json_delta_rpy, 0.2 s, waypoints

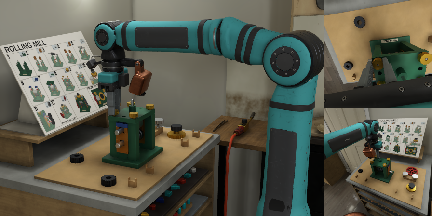R 571 -135 174, 0 0 -100, -2 -100 0, 24. Camera -54 1172 576, 33 -91 -27, -94 -34 0

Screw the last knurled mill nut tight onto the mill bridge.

{"arm": {"position": {"x": -0.2, "y": 0.2, "z": 0.9}, "rotation": {"roll": 0.0, "pitch": 0.1, "yaw": 0.1}, "grip": 0.31}}
